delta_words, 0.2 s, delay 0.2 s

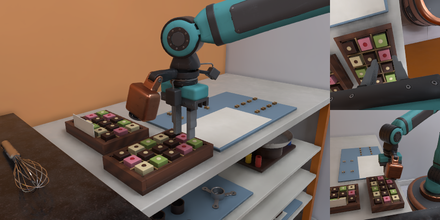R 39 283 635, 0 100 0, 68 0 -73, 34. Camera 371, -1 34 94, 100 3 0

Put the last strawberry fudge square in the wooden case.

R up 6 tipaway 0
